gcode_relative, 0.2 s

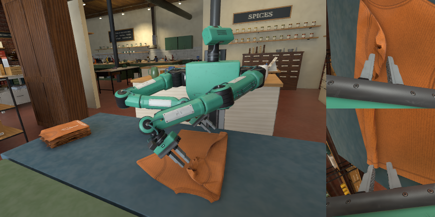R 336 29 42, 0 74 -67, 0 -67 -74, 24. L 677 -40 42, -1 74 -68, 0 -68 -74, 24. Base. Camera 1255 111 459, -88 -35 -30, -36 93 -5

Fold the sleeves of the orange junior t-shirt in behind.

T2 G91 G1 X-0.4 Y2.3 Z0.9
